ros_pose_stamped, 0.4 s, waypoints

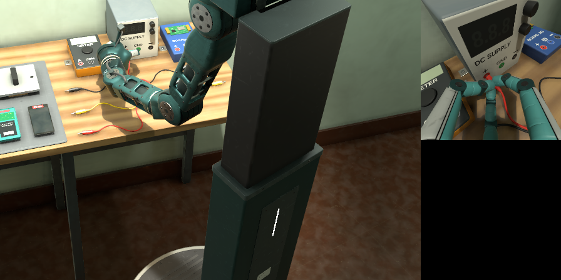R 600 -120 47, 51 -71 -50, -83 -23 -51, 0, tips 0 -1 143, 10 6 149, -10 6 149. Base. Camera -767 812 1311, 51 -50 -70, -64 -76 8
pose: {position: {x: 0.6003, y: -0.1197, z: 0.0466}, orientation: {x: 0.609, y: -0.614, z: 0.496, w: 0.079}}
gripper: {position: 0.0000}
thumb: {thumb_x: 0.0000, thumb_y: -0.0008, thumb_z: 0.1427}
index: {index_x: 0.0098, index_y: 0.0057, index_z: 0.1486}
middle: {middle_x: -0.0097, middle_y: 0.0056, middle_z: 0.1487}
base: {forward: 0.0000, left: 0.0000, turn_left: 0.000}

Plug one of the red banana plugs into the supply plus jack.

pose: {position: {x: 0.6116, y: -0.1242, z: 0.0472}, orientation: {x: 0.609, y: -0.613, z: 0.497, w: 0.077}}
gripper: {position: 0.0125}
thumb: {thumb_x: 0.0000, thumb_y: 0.0054, thumb_z: 0.1384}
index: {index_x: -0.0164, index_y: -0.0099, index_z: 0.1264}
middle: {middle_x: 0.0168, middle_y: -0.0101, middle_z: 0.1266}
base: {forward: 0.0008, left: 0.0000, turn_left: -0.001}
